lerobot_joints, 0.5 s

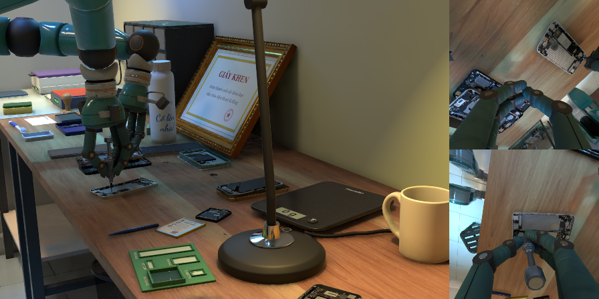R joints 134 49 -115 105 106 -57 53, 486 -84 56, 1 0 -100, 94 34 1, 3, tips 0 -9 145, 12 9 146, -12 13 145. L joints 107 35 -73 60 -77 93 -90, 562 49 56, -29 -12 -95, -70 -65 29, 0, tips 0 6 145, 12 -4 146, -12 -3 146. Torso joints 382. Base. Camera 172 -1256 391, 43 87 -25, 90 -45 -2
{"right_j1.pos": 133.7, "right_j2.pos": 49.3, "right_j3.pos": -115.0, "right_j4.pos": 104.6, "right_j5.pos": 105.6, "right_j6.pos": -56.8, "right_j7.pos": 53.2, "right_grip.pos": 2, "right_thumb_x.pos": 0.0, "right_thumb_y.pos": -9.3, "right_thumb_z.pos": 145.0, "right_index_x.pos": 11.5, "right_index_y.pos": 8.9, "right_index_z.pos": 146.0, "right_middle_x.pos": -11.5, "right_middle_y.pos": 12.9, "right_middle_z.pos": 145.4, "left_j1.pos": 106.7, "left_j2.pos": 35.0, "left_j3.pos": -73.2, "left_j4.pos": 59.6, "left_j5.pos": -77.2, "left_j6.pos": 92.6, "left_j7.pos": -90.5, "left_grip.pos": 0, "left_thumb_x.pos": 0.0, "left_thumb_y.pos": 5.7, "left_thumb_z.pos": 145.1, "left_index_x.pos": 11.5, "left_index_y.pos": -3.9, "left_index_z.pos": 146.2, "left_middle_x.pos": -11.5, "left_middle_y.pos": -3.2, "left_middle_z.pos": 146.3, "t1.pos": 381.7, "forward.pos": 0.0, "left.pos": 0.0, "turn_left.pos": 0.0}

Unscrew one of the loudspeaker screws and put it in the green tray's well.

{"right_j1.pos": 130.8, "right_j2.pos": 50.3, "right_j3.pos": -111.5, "right_j4.pos": 104.5, "right_j5.pos": 103.5, "right_j6.pos": -59.7, "right_j7.pos": 17.3, "right_grip.pos": 0, "right_thumb_x.pos": 0.0, "right_thumb_y.pos": 11.4, "right_thumb_z.pos": 134.1, "right_index_x.pos": 11.5, "right_index_y.pos": -0.9, "right_index_z.pos": 142.0, "right_middle_x.pos": -11.5, "right_middle_y.pos": -9.1, "right_middle_z.pos": 135.3, "left_j1.pos": 106.7, "left_j2.pos": 35.0, "left_j3.pos": -73.2, "left_j4.pos": 59.5, "left_j5.pos": -77.2, "left_j6.pos": 92.7, "left_j7.pos": -90.6, "left_grip.pos": 0, "left_thumb_x.pos": 0.0, "left_thumb_y.pos": 3.9, "left_thumb_z.pos": 144.4, "left_index_x.pos": 11.5, "left_index_y.pos": -2.4, "left_index_z.pos": 145.4, "left_middle_x.pos": -11.5, "left_middle_y.pos": -1.6, "left_middle_z.pos": 145.9, "t1.pos": 381.7, "forward.pos": 0.2, "left.pos": 0.0, "turn_left.pos": 0.0}
